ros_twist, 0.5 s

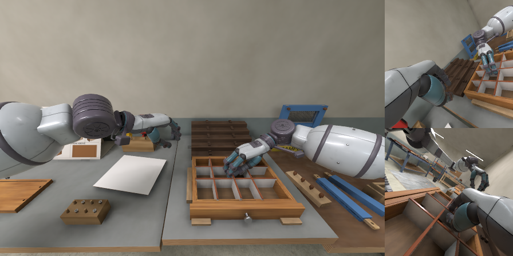R 640 -222 46, -6 40 -91, -15 90 40, 0, tips 27 72 142, 30 91 156, 5 84 156. L 695 39 175, 26 -29 -92, -63 68 -39, 19, tips 23 -53 151, 30 -96 155, 6 -90 155. Camera 266 -9 449, 89 -9 -44, -10 -100 0

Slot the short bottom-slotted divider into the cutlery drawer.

right_twist: {linear: {x: 0.000, y: 0.000, z: -0.010}, angular: {x: 0.00, y: 0.00, z: 0.00}}
right_gripper: {position: 0.016}
right_thumb: {thumb_x: -0.009, thumb_y: -0.055, thumb_z: 0.031}
right_index: {index_x: 0.000, index_y: 0.031, index_z: 0.002}
right_middle: {middle_x: -0.002, middle_y: 0.026, middle_z: 0.003}
left_twist: {linear: {x: 0.000, y: 0.000, z: 0.000}, angular: {x: 0.00, y: 0.00, z: 0.00}}
left_gripper: {position: 0.019}
left_thumb: {thumb_x: 0.000, thumb_y: 0.000, thumb_z: 0.000}
left_index: {index_x: 0.000, index_y: 0.000, index_z: 0.000}
left_middle: {middle_x: 0.000, middle_y: 0.000, middle_z: 0.000}
